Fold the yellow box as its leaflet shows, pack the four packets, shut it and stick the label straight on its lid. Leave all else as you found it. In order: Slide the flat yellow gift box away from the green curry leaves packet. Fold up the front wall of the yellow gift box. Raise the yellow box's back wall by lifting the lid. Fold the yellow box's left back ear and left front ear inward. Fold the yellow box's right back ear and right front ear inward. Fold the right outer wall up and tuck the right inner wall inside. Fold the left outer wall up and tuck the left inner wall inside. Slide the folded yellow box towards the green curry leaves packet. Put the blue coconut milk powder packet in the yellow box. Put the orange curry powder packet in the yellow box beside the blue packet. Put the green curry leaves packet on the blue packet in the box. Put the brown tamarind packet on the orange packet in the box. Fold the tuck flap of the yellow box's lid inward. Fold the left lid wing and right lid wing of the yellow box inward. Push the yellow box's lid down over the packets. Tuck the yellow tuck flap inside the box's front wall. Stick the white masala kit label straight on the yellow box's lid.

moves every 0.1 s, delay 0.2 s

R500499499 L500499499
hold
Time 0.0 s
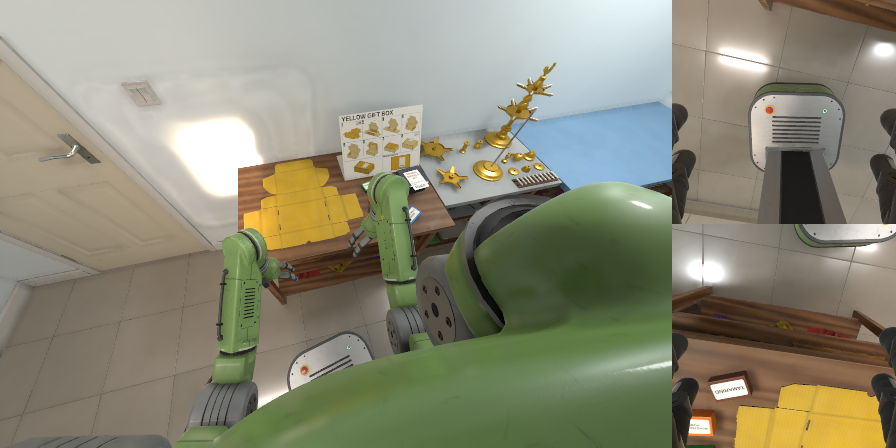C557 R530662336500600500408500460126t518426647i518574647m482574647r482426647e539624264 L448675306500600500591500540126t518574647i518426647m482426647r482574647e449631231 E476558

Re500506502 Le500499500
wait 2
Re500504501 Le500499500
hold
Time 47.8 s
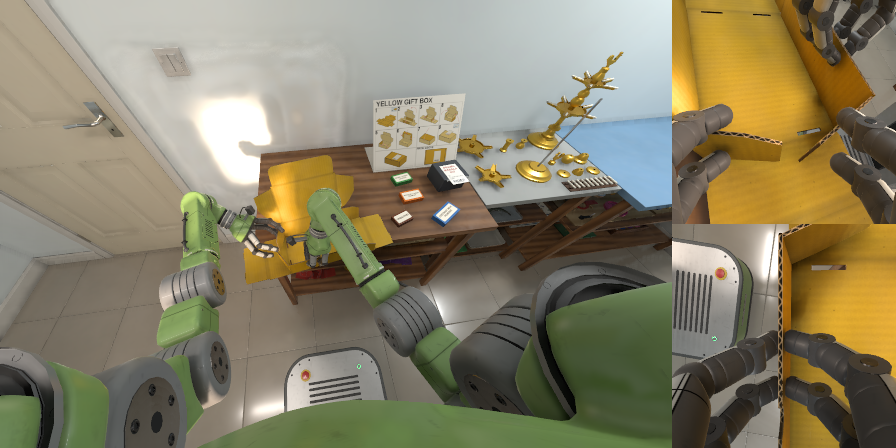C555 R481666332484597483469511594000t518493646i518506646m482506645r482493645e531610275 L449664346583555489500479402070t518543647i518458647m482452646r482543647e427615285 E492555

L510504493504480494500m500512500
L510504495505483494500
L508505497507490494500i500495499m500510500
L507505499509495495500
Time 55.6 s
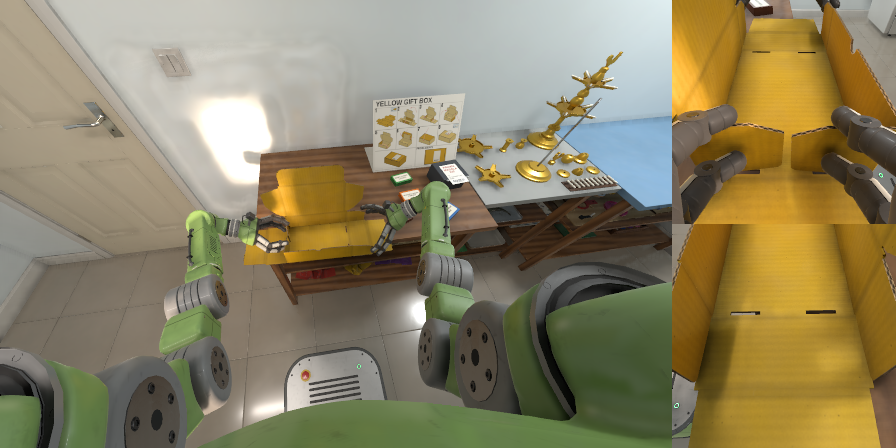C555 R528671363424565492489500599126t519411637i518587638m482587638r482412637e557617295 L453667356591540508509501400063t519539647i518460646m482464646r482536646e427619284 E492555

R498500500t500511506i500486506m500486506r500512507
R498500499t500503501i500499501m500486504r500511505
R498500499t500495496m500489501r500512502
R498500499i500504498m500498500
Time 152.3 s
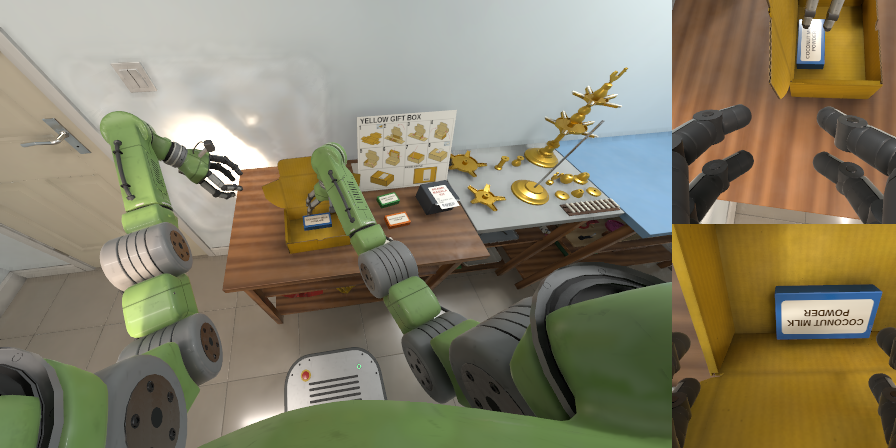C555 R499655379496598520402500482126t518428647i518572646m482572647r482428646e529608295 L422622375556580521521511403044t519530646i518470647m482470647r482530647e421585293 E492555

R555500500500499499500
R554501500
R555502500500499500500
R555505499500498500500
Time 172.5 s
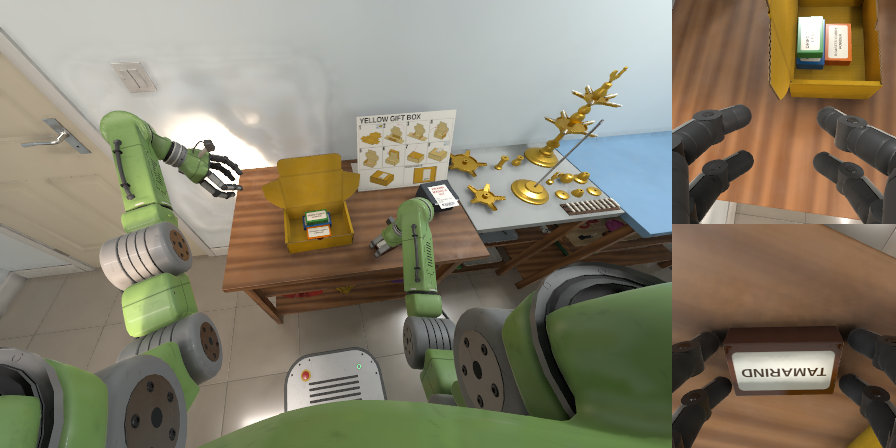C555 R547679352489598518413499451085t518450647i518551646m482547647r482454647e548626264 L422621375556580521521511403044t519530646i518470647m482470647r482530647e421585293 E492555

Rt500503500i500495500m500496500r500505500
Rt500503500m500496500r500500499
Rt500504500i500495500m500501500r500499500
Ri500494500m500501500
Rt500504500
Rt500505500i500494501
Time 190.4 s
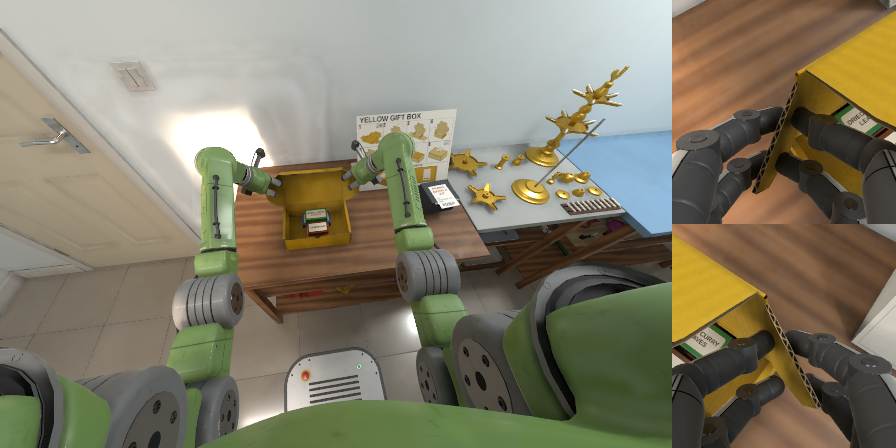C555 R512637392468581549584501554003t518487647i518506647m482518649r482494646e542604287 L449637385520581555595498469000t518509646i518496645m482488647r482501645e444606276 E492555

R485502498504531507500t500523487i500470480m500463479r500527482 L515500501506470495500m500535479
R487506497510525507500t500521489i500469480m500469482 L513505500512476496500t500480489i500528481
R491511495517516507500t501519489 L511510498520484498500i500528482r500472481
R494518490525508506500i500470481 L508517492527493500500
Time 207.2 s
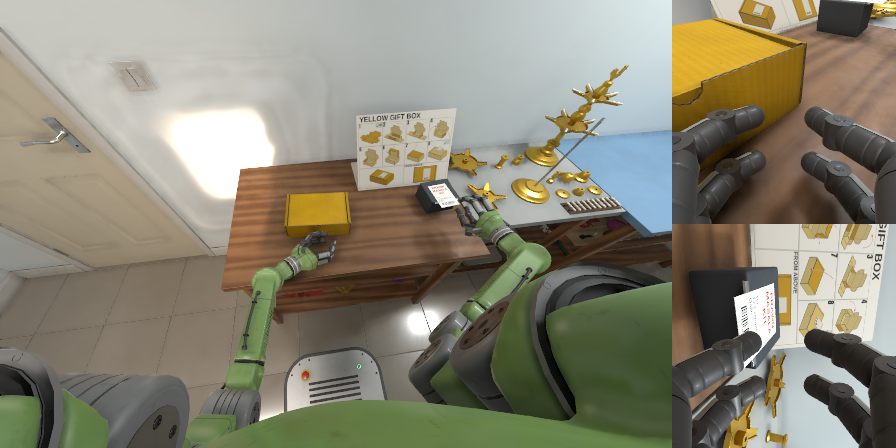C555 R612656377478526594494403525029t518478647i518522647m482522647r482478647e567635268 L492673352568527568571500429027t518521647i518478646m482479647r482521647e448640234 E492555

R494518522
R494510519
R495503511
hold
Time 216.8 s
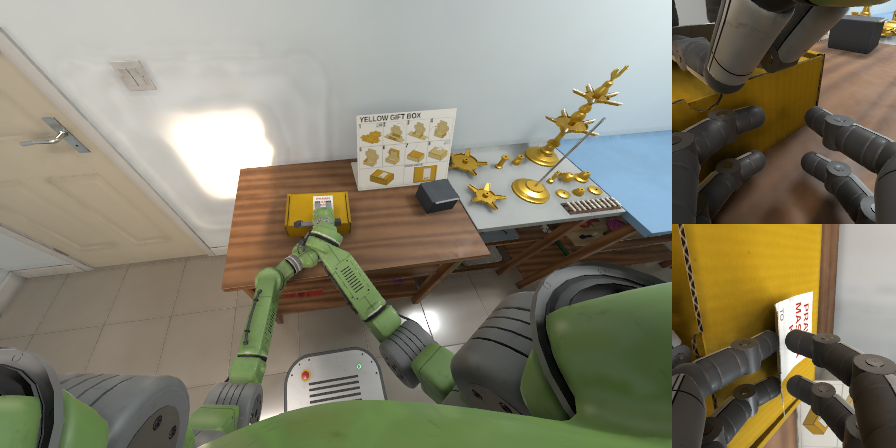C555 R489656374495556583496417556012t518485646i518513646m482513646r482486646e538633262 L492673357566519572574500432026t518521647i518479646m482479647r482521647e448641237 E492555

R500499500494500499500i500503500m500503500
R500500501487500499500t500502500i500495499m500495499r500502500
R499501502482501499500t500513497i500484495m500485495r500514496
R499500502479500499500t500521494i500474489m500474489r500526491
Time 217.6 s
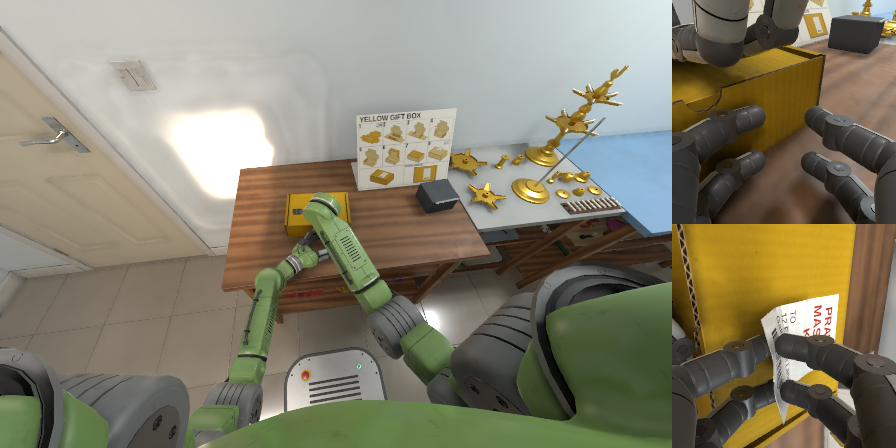C555 R489657375497585552495447585000t518489642i518502639m482503640r482491642e529623278 L492673357566519573574500433026t518521647i518480646m482479647r482521647e449641237 E492555

R500501500476500499500t500493503i500506504m500505503r500496503
R500502499477500499500i500507503r500496501
R501500496481500499500i500506502m500505502 Li500499500
R501499491489500499500t500497501i500505502m500504502r500497501
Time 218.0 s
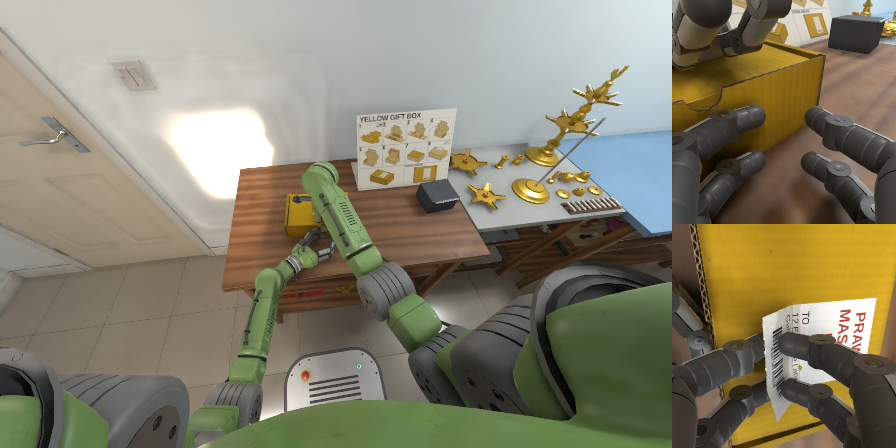C555 R489658375498597525494475597006t518484645i518506643m482507643r482488645e524611294 L492673357566519573574500433026t518521647i518479647m482479647r482521647e449641236 E492555

R501493492498500500500t500497501m500504501r500496501e500501500 Le500499502
R500485497507500501500i500503501m500503501 Li500496501
R500483501509500501500m500503501 Li500494501
R500489501t500497501i500502501
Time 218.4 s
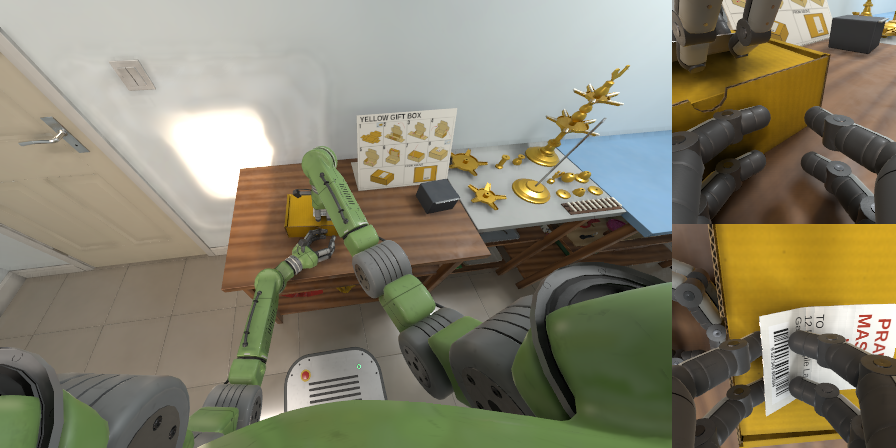C555 R489656373499599514494486599013t518483646i518512645m482512645r482486646e524609295 L492673356566519573574500433022t518521647i518483646m482479647r482521647e449641236 E492555

R499496500502500500500i500508501m500508501r500493501 Li500494501
Rt500498500i500509501m500509501r500490501 Li500493502
Rr500489501 Li500492502
Rr500489501
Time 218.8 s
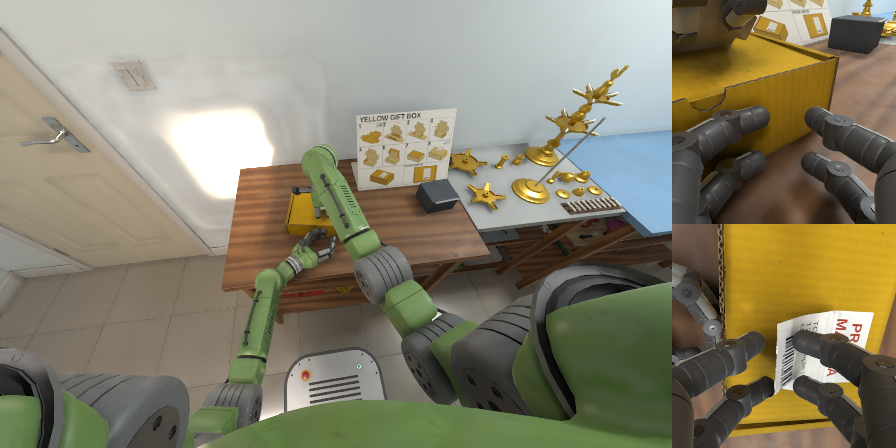C555 R489653374498598520494480598024t518479646i518519646m482519646r482484646e524610294 L492673356566519573574500433023t518521647i518482645m482479647r482521647e449641236 E492555

Rm500501500r500490501 Li500491503
Li500490503
R501499499
Rr500493501 Li500490502
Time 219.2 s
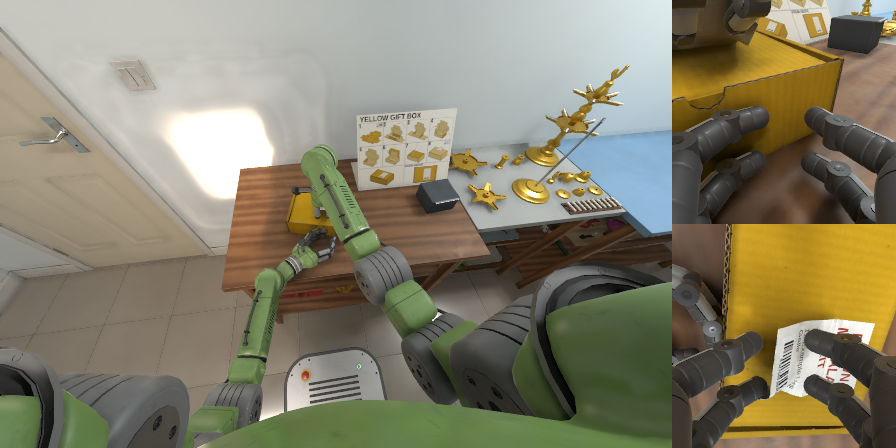C555 R489653374498598520494480598028t518478646i518522647m482522647r482478646e524610294 L492673356566519572574500433024t518521647i518481646m482479647r482521647e449641236 E492555

hold
hold
Li500491502
Rt500498500i500501500m500501500 Li500491502
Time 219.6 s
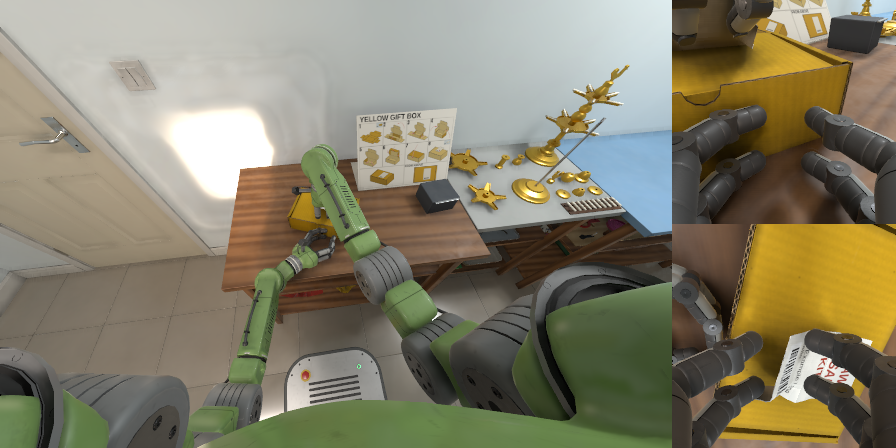C555 R489653374498598520494480598028t518478646i518522647m482522647r482477646e524610294 L492673356566519572574500432026t518521647i518479646m482479647r482521647e449641236 E492555

Rt500493500i500507500m500507500r500491500
Rt500488501i500512500m500512500r500492500
Rt500488501i500512500m500512500r500493500 Li500497501
Rt500493500 Li500499501
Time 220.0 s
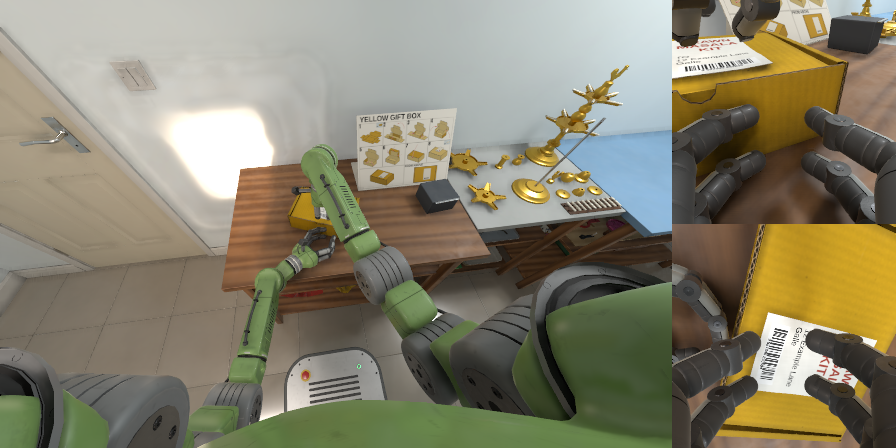C555 R489653374498598521494479598041t518471647i518528647m482528647r482468647e524610295 L492673357566519572574500432032t518521647i518474648m482479647r482521647e449641237 E492555

Li500500501
Li500501500
Li500502500
Li500503499
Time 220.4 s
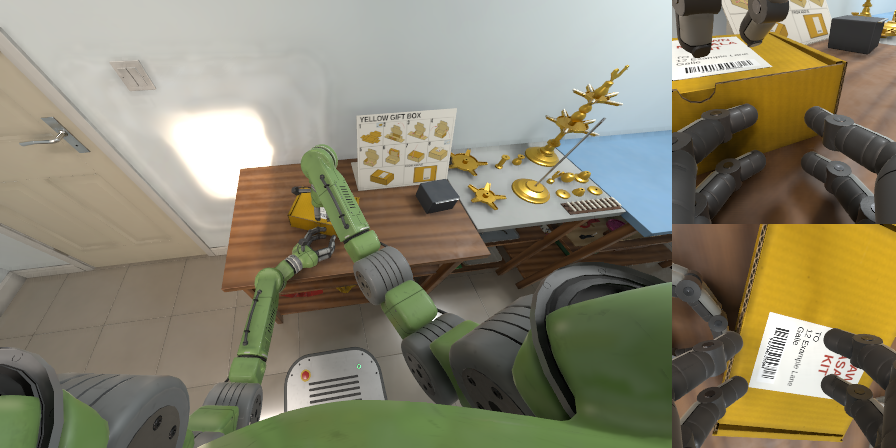C555 R489653374499598521494479598055t518464647i518536647m482536647r482464647e524610294 L492673357566519572574500433028t518521647i518477647m482479647r482521647e449641237 E492555

Li500504499
hold
Ri500499500m500499500r500501500 Li500502499
R503500510505505499500t500506500i500494500m500494500r500507500 L500499500
R507500526512512498500t500512500i500488500m500488500r500512500 L501499501
R509500537518516498500t500512500i500488500m500488500r500513500
R510500541520518498500t500503499i500495499m500495499r500506499
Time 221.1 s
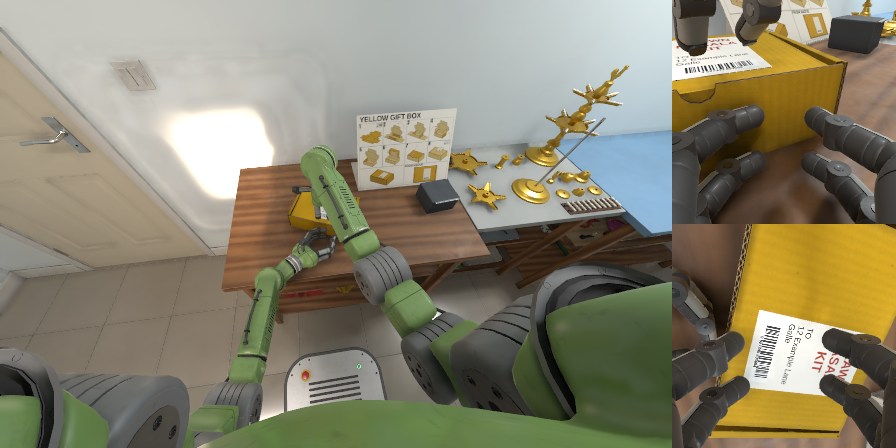C555 R490653380502596528502472596044t518470647i518530647m482530647r482470647e523611295 L492673357566519572574500433027t518521647i518479647m482479647r482521647e449641237 E492555

R510501540519516498500t500511497i500483495m500484495r500517495
R509504536518512498500t500501500i500499500m500499500r500502500
R507508525514508498500t500508498i500489497m500489497r500511496
R503512510t500498501i500504502m500504502r500495502
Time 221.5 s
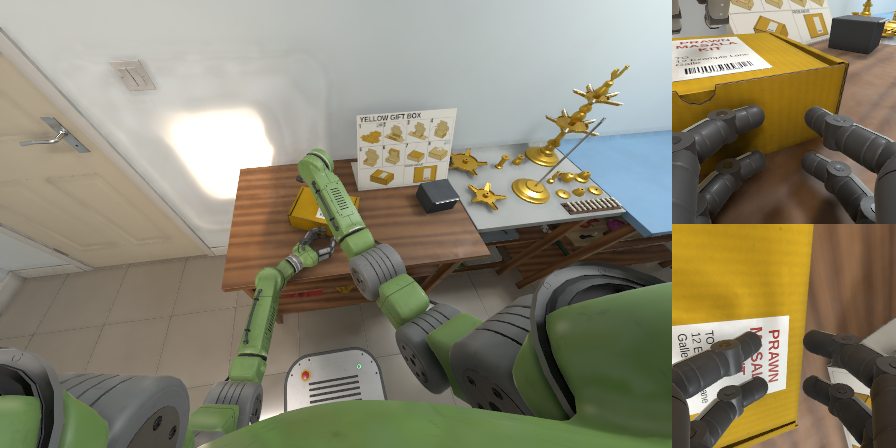C555 R495654397514586550521448583020t518481645i518517644m482517644r482484645e521613298 L493673357566519572574500433027t518521647i518479647m482479647r482521647e449641237 E492555

R499510495
R496506481499500500500t500497502
R494503474497500501500m500502501
R493503472496500501500t500496502r500497501
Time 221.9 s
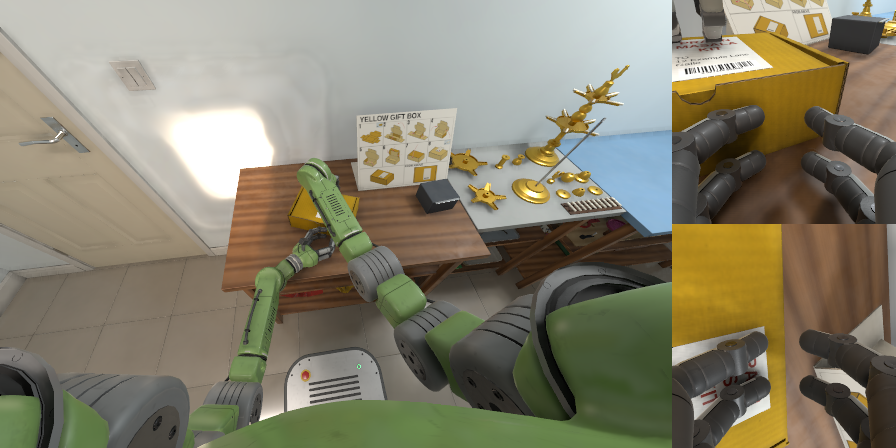C555 R495658397516583554523444579022t518482645i518520646m482520646r482482646e521615296 L493673357566519572574500432027t518521647i518479647m482479647r482521647e449641237 E492555

R493503471496500501500t500495502r500496501
R493504472495500501500t500494502 L500500500
R493504471495500501500t501493502r500496501
R493504471495500501500r500495501
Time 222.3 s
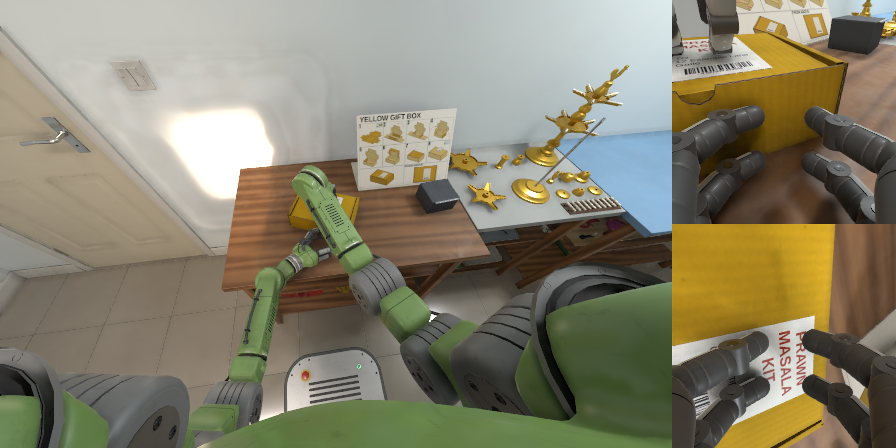C555 R491658384514586549524449583022t518482646i518521646m482521647r482481646e522618290 L492673357566519572574500432027t518521647i518479647m482479647r482521647e449641237 E492555

R495497479t500492502
R499487492t500492502r500495501
R507484509t500494501r500498500
R516489524501500499500t500501500r500501500
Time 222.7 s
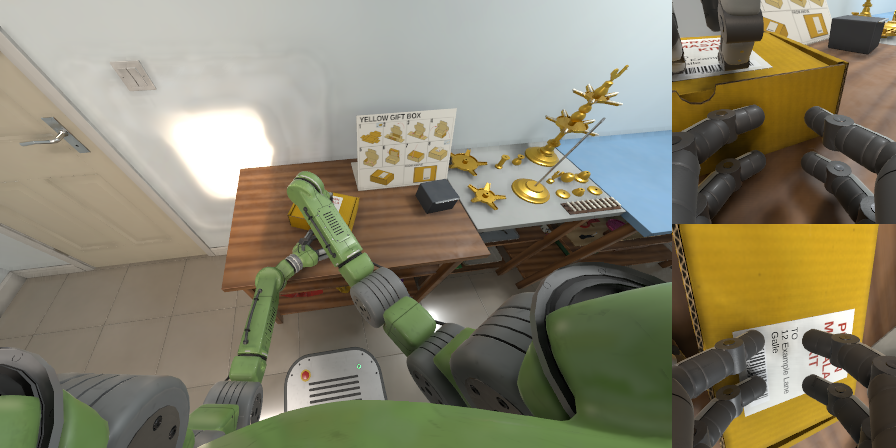C555 R489655378514588546524452584030t519475648i518521646m482521647r482477647e522618286 L492673358566519572574500432027t518521647i518479647m482479647r482521647e449641238 E492555

R522496531503500499500t500504499r500502500
R524498533504500499500r500502500
R521500531505500499500
R516503529507500498500
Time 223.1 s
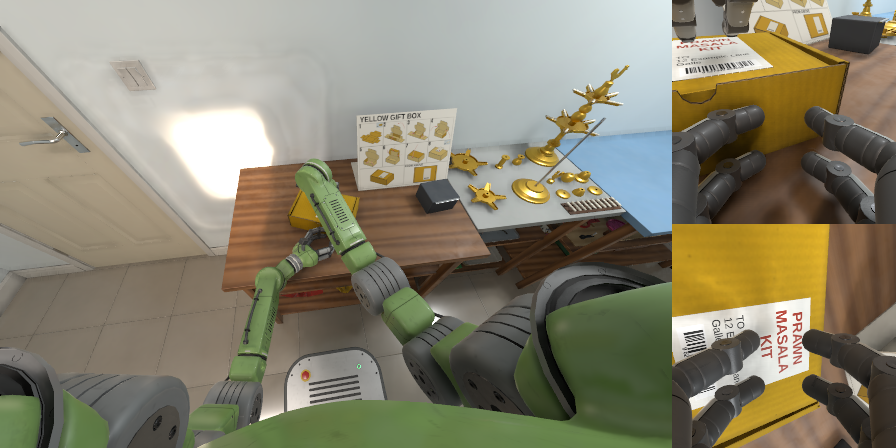C555 R498654392515586549524449582027t519478647i518521646m482521647r482478647e524615292 L492673357566519572574500433027t518521647i518479647m482479647r482521647e449641237 E492555

R510508519507500498500t500501500
R504511506
R499510492501500500500
R495505480498500501500
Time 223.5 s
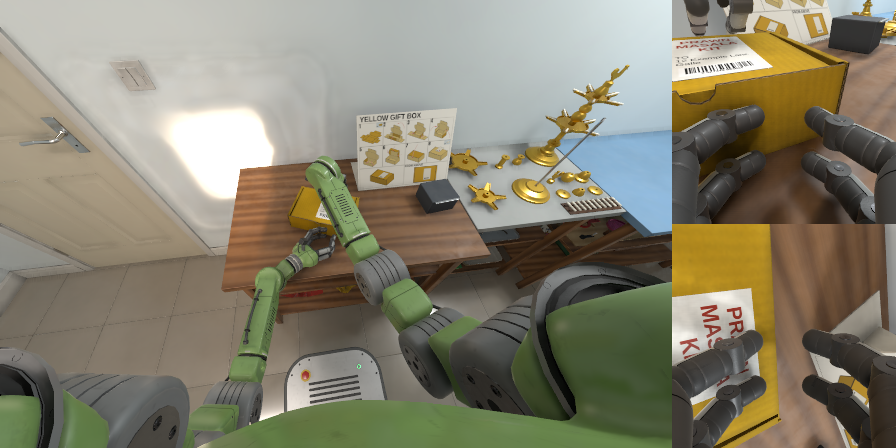C555 R502657398517582555523443579024t519480646i518521646m482521647r482479647e525616295 L492673357566519572574500433027t518521647i518479647m482479647r482521647e449641237 E492555

R493504473496500501500t500497501
R492504471496499501500
R492504471496500501500t500495501
R493504471495500501500r500497501
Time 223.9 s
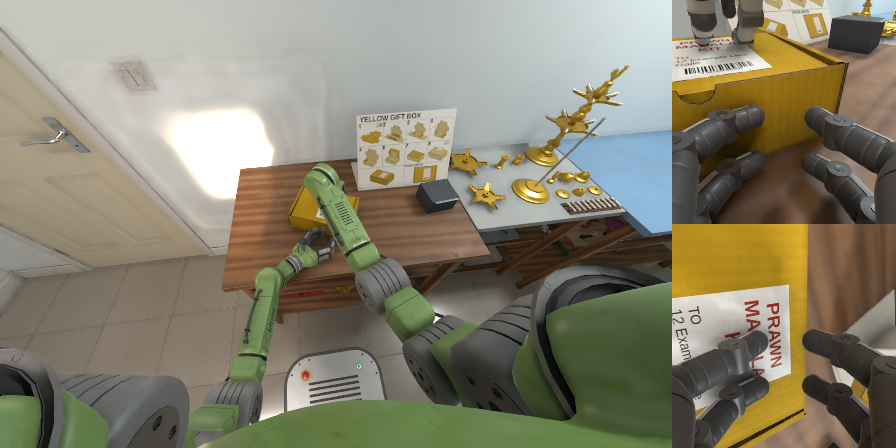C555 R499658390515584552523446581022t519482646i518521646m482521647r482481646e525619290 L492673357566519572574500432027t518521647i518479647m482479647r482521647e449641237 E492555

R493504471495500501500t499494502r500496501
R492504471495500501500t499493502
R495497479r500495501
R498487492498500500500t500492502
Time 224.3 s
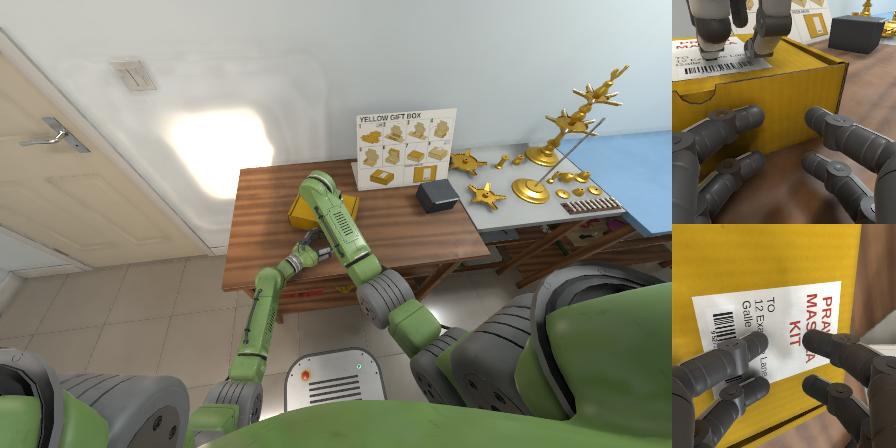C555 R496658377513587547524452584023t518482646i518521646m482521647r482480646e526620284 L492673358566519572574500432027t518521647i518479647m482479647r482521647e449641237 E492555

R500484500t500494502r500498500
Rt501501500r500501500
R501497499t501504499r500502500
hold
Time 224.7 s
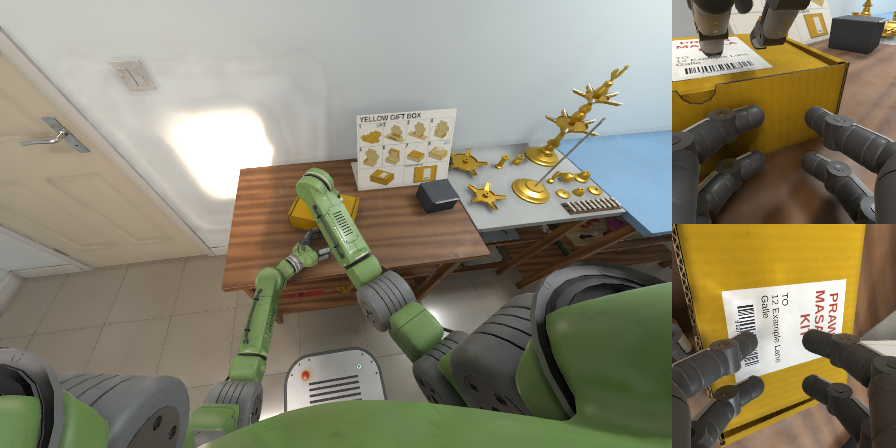C555 R496654376514588546524452585030t518475648i518521646m482521647r482477647e526618284 L492673357566519572574500432027t518521647i518479647m482479647r482521647e449641237 E492555

Rt500501499i500501500m500501500r500500499 Lm500499500
R508490498t500494500i500507500m500507500r500494500 L496497492t500506500i500494500m500494500r500506500
R520476497t500488500i500512500m500512500r500488500e507498499 L490493480t500511500i500489500m500488500r500512500
R531468496500499500500t500486500i500516500m500515500r500485500e512499499 L483489473t500515500i500485500m500484500r500516500
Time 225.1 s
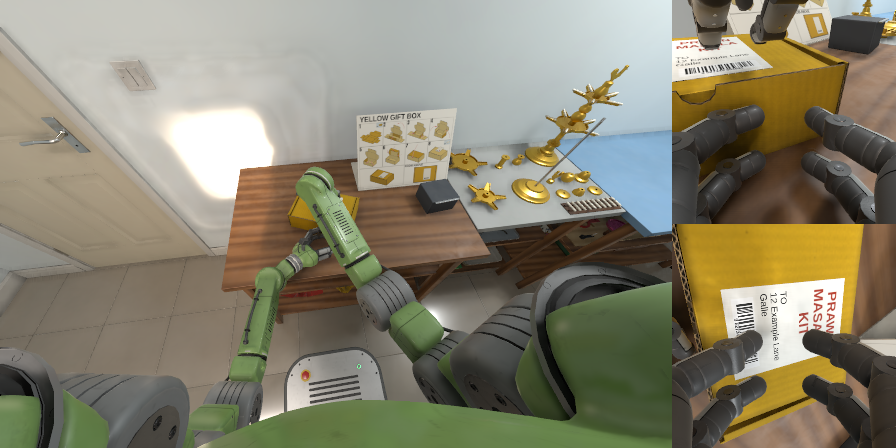C555 R497652376514588546524452585030t519476647i518522646m482523647r482477646e526618284 L492673356566519572574500432029t518523647i518477647m482478647r482522647e449641236 E492555

R538469495500498500500 L479487475
R546475496499496500500 L474485481i500493500
R552481497499494500500 L469483488500500500500
R555485498500492500500i500501500 L464481493
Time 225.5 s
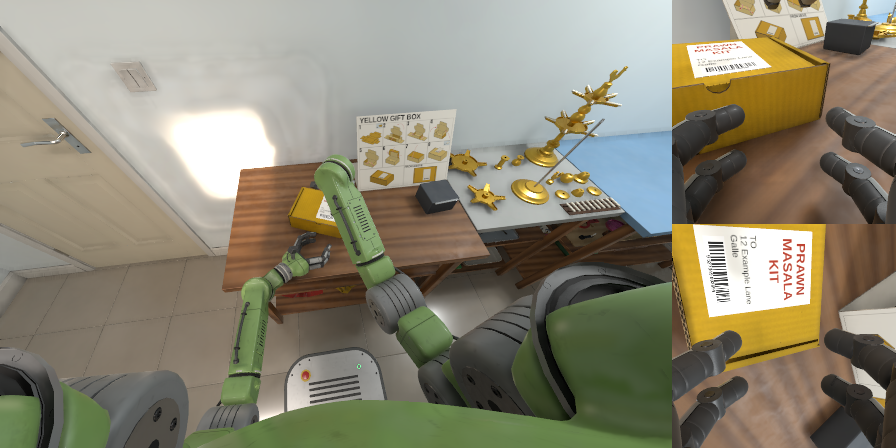C555 R512641375512588546521453585059t519463647i518537646m482537647r482463646e533618282 L483668347566519572574500433058t518537647i518463647m482463647r482537647e450640227 E492555

R556486497500492499500m500501500 L462480495
R557486497500492499500 L461480494
R556486496500492500500 L461480494
R541489497500494500500 L471485496
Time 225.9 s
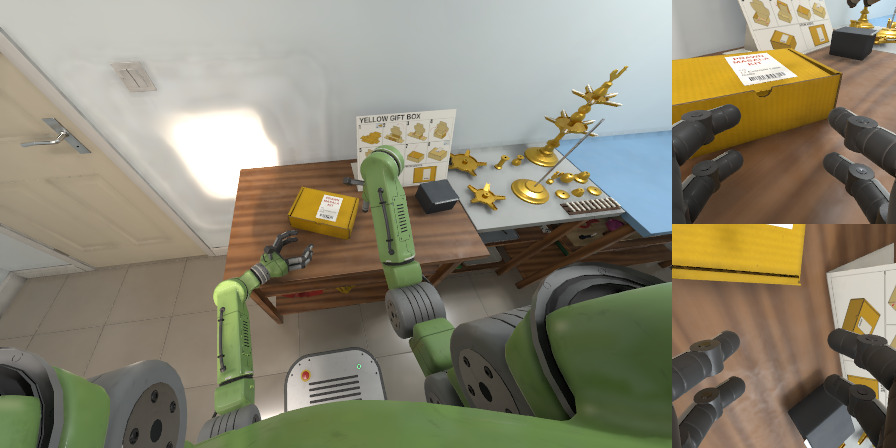C555 R539634374505588547509453588060t519463647i518538646m482538647r482462646e542619279 L465659343566519572574500433059t518538647i518462647m482462647r482538647e452638227 E492555

R519494498 L486493498
R503499499500500499500
hold
L500499500
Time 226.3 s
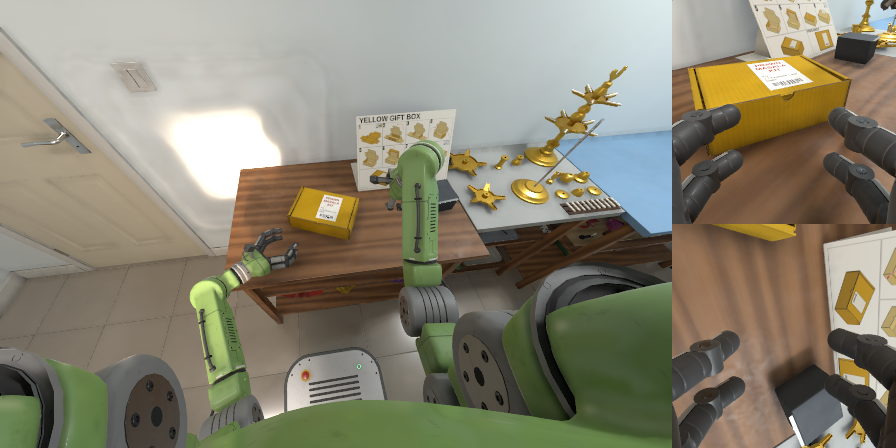C555 R546632373504588547506453588060t519463647i518538646m482538647r482462646e546618278 L459656343566519572574500433059t518538647i518462647m482462647r482538647e452638229 E492555

hold
hold
hold
hold
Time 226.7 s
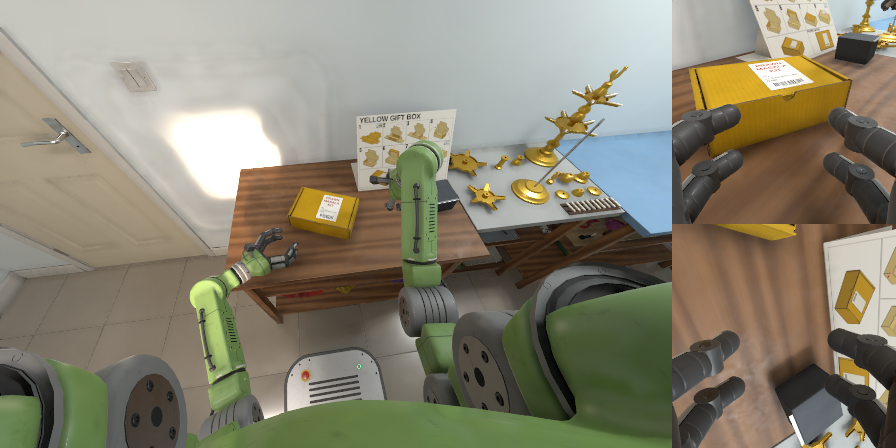C555 R546632373504588547506453588060t519463647i518538646m482538647r482462646e546618278 L459656343566519572574500433059t518538647i518462647m482462647r482538647e452638229 E492555

hold
hold
hold
hold
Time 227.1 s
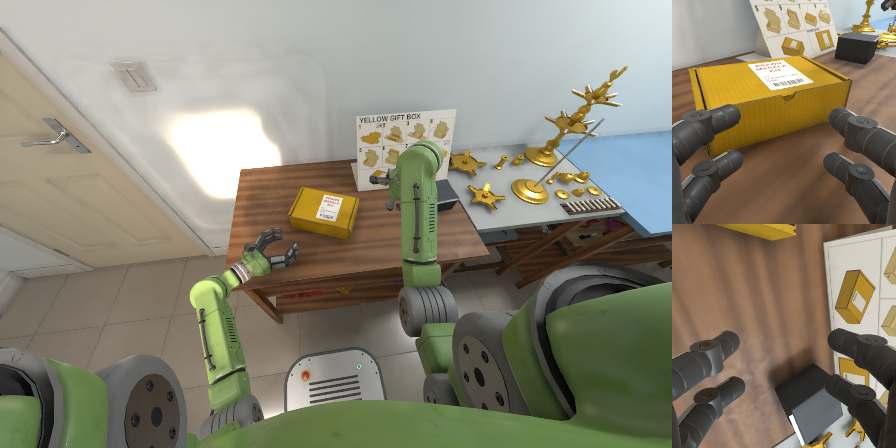C555 R546632373504588547506453588060t519463647i518538646m482538647r482462646e546618278 L459656343566519572574500433059t518538647i518462647m482462647r482538647e452638229 E492555

hold
hold
hold
hold
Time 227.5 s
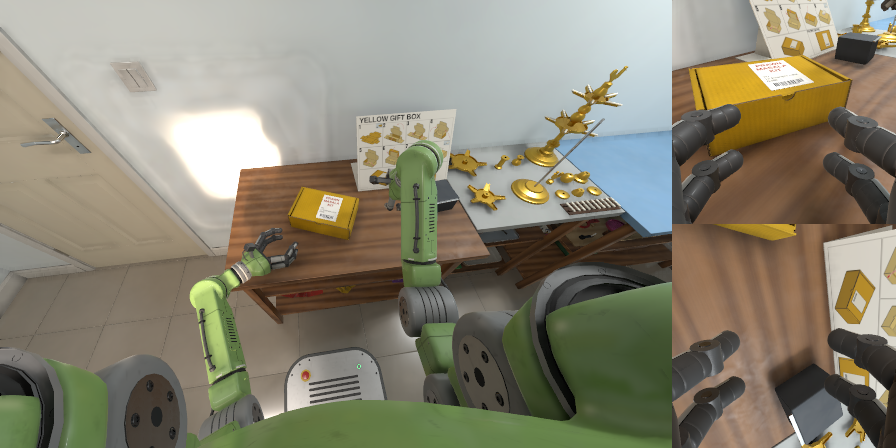C555 R546632373504588547506453588060t519463647i518538646m482538647r482462646e546618278 L459656343566519572574500433059t518538647i518462647m482462647r482538647e452638229 E492555

done
